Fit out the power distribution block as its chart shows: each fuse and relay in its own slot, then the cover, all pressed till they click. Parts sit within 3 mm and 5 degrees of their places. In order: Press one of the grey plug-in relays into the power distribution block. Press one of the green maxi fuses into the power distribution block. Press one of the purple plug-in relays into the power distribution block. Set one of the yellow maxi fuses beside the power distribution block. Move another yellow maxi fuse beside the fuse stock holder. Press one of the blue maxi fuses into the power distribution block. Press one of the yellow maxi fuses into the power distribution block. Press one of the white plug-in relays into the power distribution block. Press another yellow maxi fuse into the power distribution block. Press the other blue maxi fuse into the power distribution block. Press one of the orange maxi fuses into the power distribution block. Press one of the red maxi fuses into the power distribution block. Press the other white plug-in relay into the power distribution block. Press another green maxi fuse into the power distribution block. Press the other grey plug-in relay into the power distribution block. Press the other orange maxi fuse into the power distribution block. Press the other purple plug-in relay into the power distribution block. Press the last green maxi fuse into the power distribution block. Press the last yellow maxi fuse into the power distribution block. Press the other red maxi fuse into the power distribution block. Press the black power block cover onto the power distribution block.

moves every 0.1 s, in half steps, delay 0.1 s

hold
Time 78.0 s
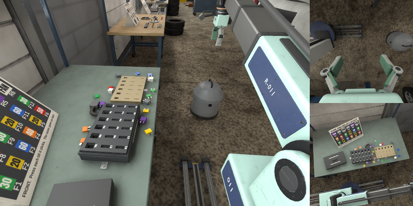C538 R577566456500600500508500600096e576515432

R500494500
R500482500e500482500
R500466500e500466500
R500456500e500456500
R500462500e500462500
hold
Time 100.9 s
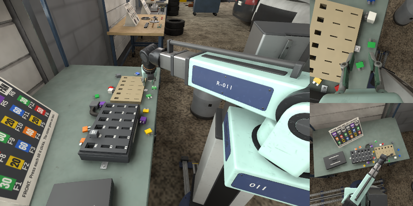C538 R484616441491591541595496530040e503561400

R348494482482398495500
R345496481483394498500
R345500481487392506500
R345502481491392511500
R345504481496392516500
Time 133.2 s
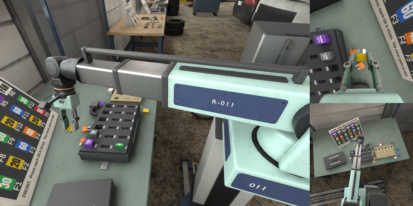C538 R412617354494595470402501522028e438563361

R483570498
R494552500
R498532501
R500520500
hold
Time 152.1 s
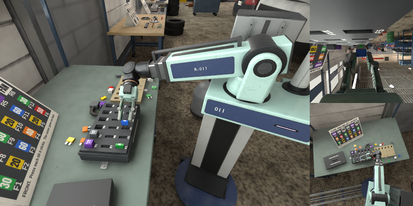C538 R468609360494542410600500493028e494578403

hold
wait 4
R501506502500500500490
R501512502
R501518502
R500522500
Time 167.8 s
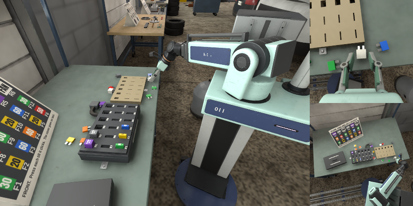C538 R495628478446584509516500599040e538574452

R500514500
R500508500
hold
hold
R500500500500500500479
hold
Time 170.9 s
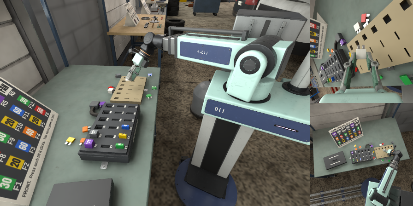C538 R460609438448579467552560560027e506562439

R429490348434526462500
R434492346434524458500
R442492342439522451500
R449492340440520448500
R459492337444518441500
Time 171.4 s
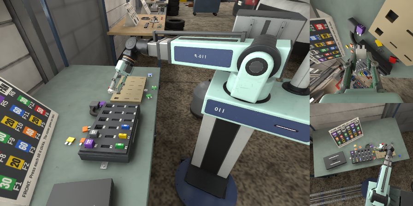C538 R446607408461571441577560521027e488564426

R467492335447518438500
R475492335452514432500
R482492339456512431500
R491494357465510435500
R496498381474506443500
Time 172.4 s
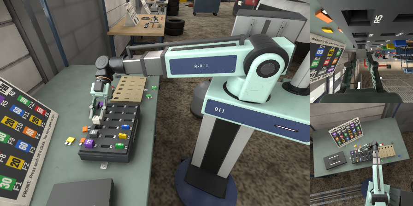C538 R440608361494555417600500493027e467573402

hold
hold
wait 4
R500504500
R500510500
R500516500
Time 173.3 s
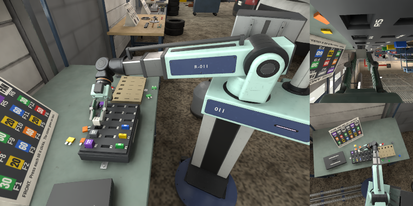C538 R440609361494554416600500493027e467574402

R500520500
R500522500
R500524500
R500528500502500499500
R499534498506500498500
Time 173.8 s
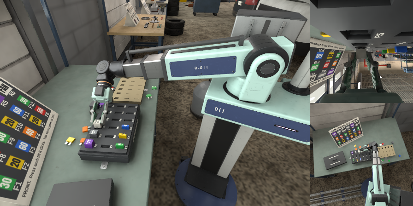C538 R440613361494554416600500493027e467577403

R499534498508500498500
R499534498
R499534498
hold
hold
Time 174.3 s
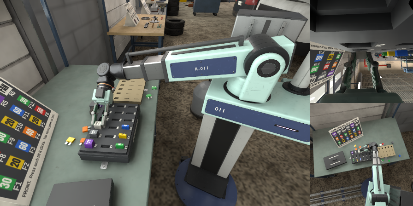C538 R440615361494554416600500493027e467579402

R500512500506500498500
R500502500502500499512
R500500500
R500498500
R500496500
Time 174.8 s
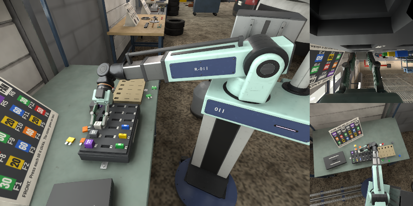C538 R440615361494554416600500493039e467579402

R500492500
R498478501
R498454501502496506500
R491430498508484521500
R482416497513470540500
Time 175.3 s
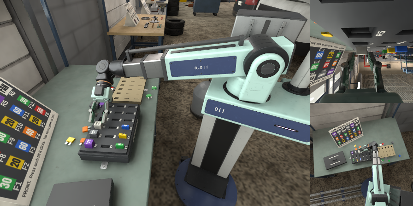C538 R440609361494555417600504495039e467573402

R470430496523450566500
R459452495528432586500
R452480492531418597500
R450496491532410601500
R450508493532404599500
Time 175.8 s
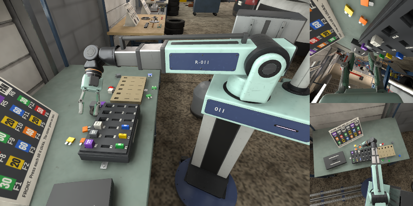C538 R432600360495567426574552542039e459560397

R450514493533400597500
R450520493533398595500
R450522493534396592500
R450526493533392588500
R452530492534390584500
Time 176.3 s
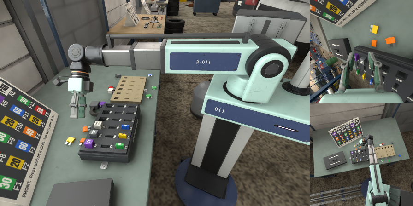C538 R422604359495580440487559580039e450557389

R452536491535386580500
R452544492536386577500
R454552492534390569500
R459560495532400562500
R469560494523422546500
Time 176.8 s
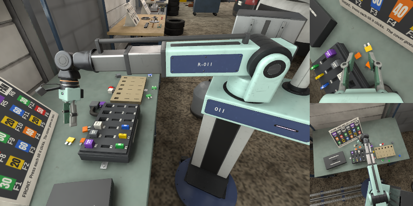C538 R412613357491589455413515547039e442560381

R481554497517448531500
R489536499509472516500
hold
hold
R500502500
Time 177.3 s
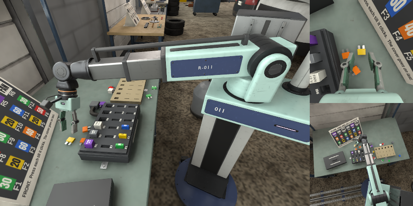C538 R410620357489591459403500526039e441566379

hold
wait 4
R500518500
R499534498
R499546498
R499548498
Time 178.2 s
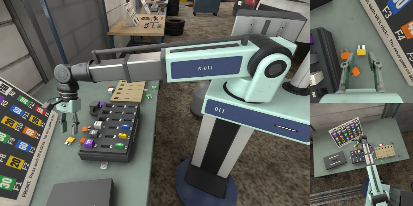C538 R410624356489591459403500526039e441569378

R500542500
R500532500
R500522500
R500514500
hold
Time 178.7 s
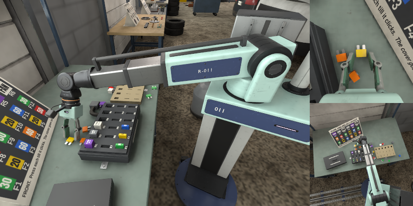C538 R410630356489590459403500526039e441575378

hold
R500504500502500499490
R500504500502500499490
R500504500500500500490
R498504501500500500494
hold
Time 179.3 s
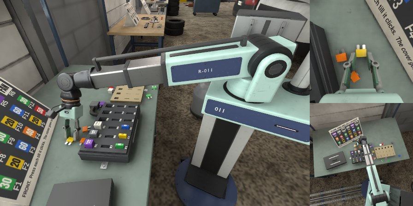C538 R410630357489591459403500526029e441575378

hold
R500504500500500500495
hold
hold
hold
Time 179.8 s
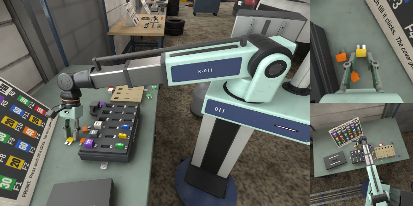C538 R410630357489591459403500526028e441575378

R500484500499502498500
R504460501498508494500
R516428506491530482500
R532408512481554468500
R548412518472580452500
R560428523466596439500
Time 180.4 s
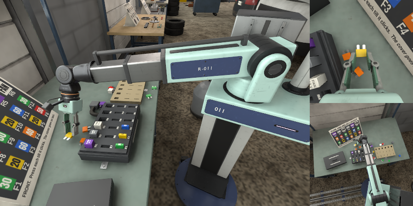C538 R413619358491589456411512543028e444565382

R565448524464604429500
R567462525462606423500
R569472524462604417500
R570478526463602413500
R571482524462598409500
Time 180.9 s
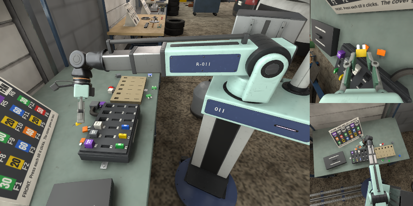C538 R426610362495579439477559577028e454563394

R572486526464596406500
R572488526463592402500
R572488526462588401500
R573492525461584397500
R573494525460580395500
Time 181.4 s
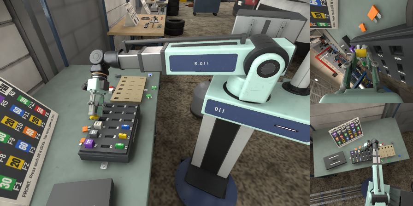C538 R441607368497562422565561546028e468568406

R571498524463572396500
R564504522465562404500
R550512517473546425500
R534518511481530447500
R521516507490516470500
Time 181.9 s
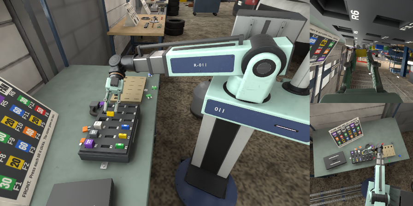C538 R453607372494545411599510498028e480577414

hold
R504504501498502494500
hold
R500500500
hold
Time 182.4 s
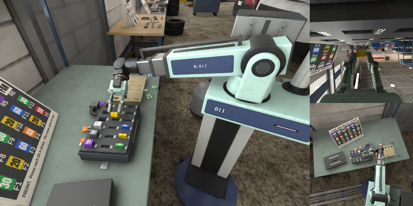C538 R455609373494543410600500493028e481579414

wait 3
R500506500500500500490
R498512501
R499520502
R501524502
R500526500
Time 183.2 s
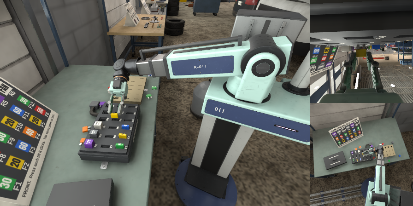C538 R455611373494542410600500493028e481581415

R500526500
R500528500502500499500
R499532498504500499500
R499530498506500500500
R499528498
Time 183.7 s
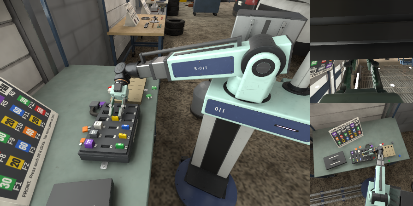C538 R455615373493542409600500493028e481584415

hold
R499522498508500498500
hold
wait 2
R499510498504500499500
R499502498502500499512
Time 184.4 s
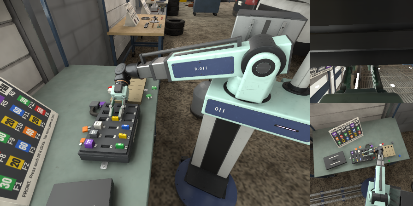C538 R455616373493542409600500492028e481585415

R500500500
hold
R500498500
R500496500
R502482506502498506500
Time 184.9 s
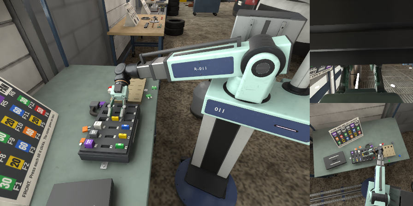C538 R455616373493542410600500492040e481584415

R505466519504494513500
R514458550512482534500
R522460581520472557500
R529470610526460578500
R535482627530452587500
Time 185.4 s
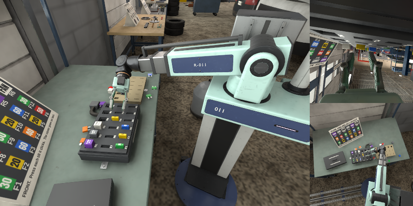C538 R458609384492548413596527507040e484575422

R536492635531446591500
R537498639533442590500
R537502641535438588500
R537502641536434584500
R537504641535430582500
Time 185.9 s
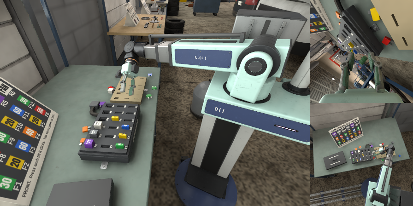C538 R465607412491562422552569549040e490568441

R537506641534426578500
R538508643533424576500
R538508645534422571500
R538510645533418568500
R538510645532416564500
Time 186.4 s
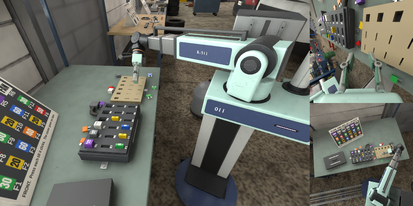C538 R473609441492575434481564574040e495564460

R538512645529414560500
R538514645529412558500
R536516646528408555500
R537518648527406551500
R537520648524406547500
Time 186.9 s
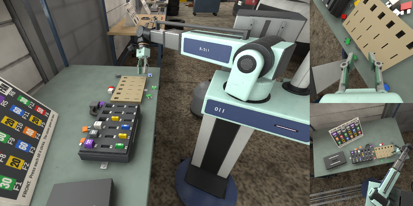C538 R481611470497584446420530552040e498561481

R536524646520406542500
R534528638518410536500
R530534622515418531500
R522536594510436522500
R516534564506458515500
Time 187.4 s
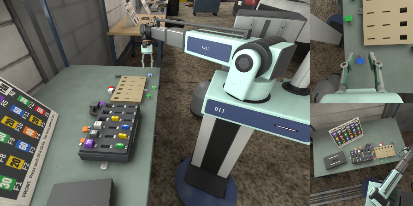C538 R487617496504590456400503498040e499564500

R508524535504476507500
R504514515
hold
hold
hold
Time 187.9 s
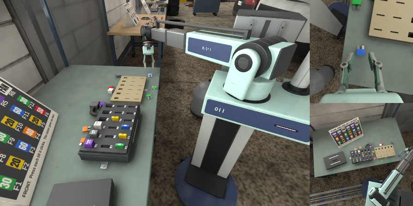C538 R488620500505591458401500488040e499566503

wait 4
R502518499500504500500
R504534501500508500500
R504546501500508500500
R504548501
R502542499
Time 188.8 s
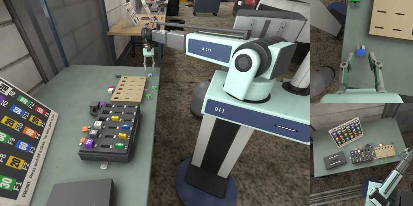C538 R489625500504591458400500491040e500571503

R500534500
R500522500
R500514500
hold
hold
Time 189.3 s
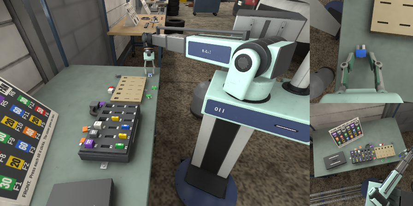C538 R489630500504591458400500492040e500575503

R500504500500500500490
R500504500500500500490
R500504500500500500490
hold
R500504500500500500494
hold
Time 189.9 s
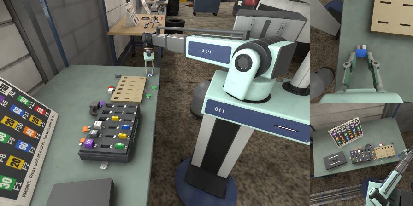C538 R489630500504591458400500492030e500575504

hold
hold
hold
hold
R498484494499504498500
R495462483499512496500
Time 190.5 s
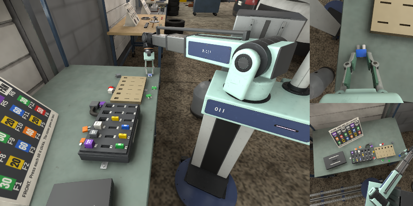C538 R489630500504591458400500492028e500575503

R487438452495536489500
R480426420490560480500
R470430390485582469500
R464440371481594460500
R461452361476600453500
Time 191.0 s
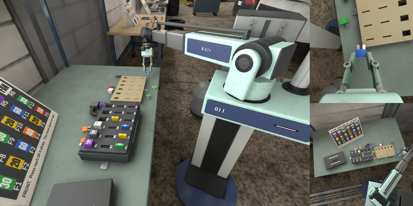C538 R484617485498588452407516532028e499565491

R460462355473600449500
R460470355470600444500
R459474354467598441500
R460478355465596435500
R460480355464594431500
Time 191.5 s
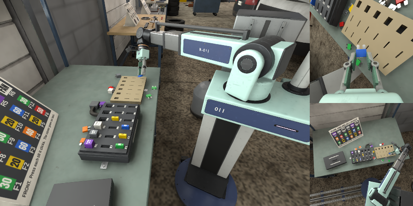C538 R476611455493578438460554574028e497564471

R460482355463590427500
R458482356462588423500
R458484356463584419500
R458486356462580415500
R458488356461574411500
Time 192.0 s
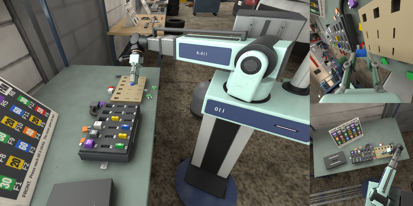C538 R468607426490566426539571558028e492566452

R458490358460570407500
R458490358461566403500
R459492360462562401500
R461498366464556402500
R462504380467548410500
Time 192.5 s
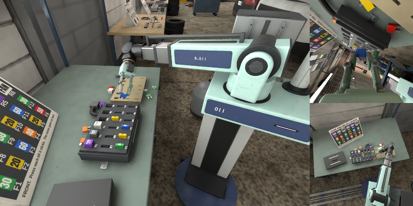C538 R460605397493551414593534512028e485572433

R472516408474536430500
R481526439483524453500
R489522468491514474500
hold
R496506495
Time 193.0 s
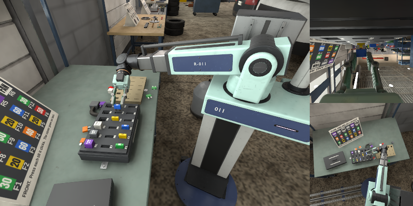C538 R456609384493542410600501493028e481579424

hold
hold
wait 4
R501506502500500500490
R501510504
R501518502
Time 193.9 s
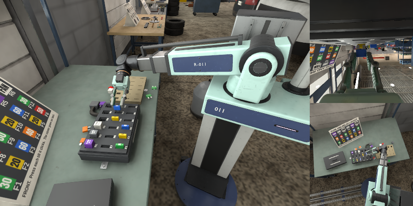C538 R456610384493542410600500493028e481579424

R501524502
R500526500
R500528500
R500528500504500499500
R499530498
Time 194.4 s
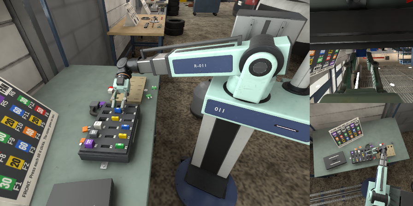C538 R456614384493541409600500492028e481583425

R499530498506500498500
R499528498508500498500
hold
hold
hold
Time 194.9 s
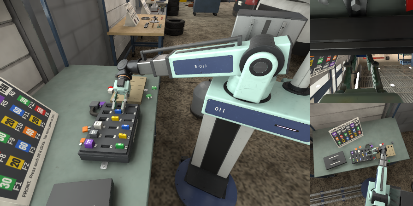C538 R456616384493542409600501492028e481585425

hold
R500510500504498499500
R500502500502498499512
R500500500
hold
R500498500
R500494500
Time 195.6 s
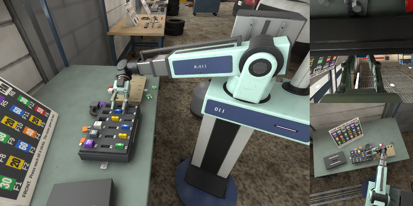C538 R456616384493542410600500493040e481585425

R498476499502498501500
R494458493505494505500
R477442475523476516500
R455440457542454530500
R435446437557432542500
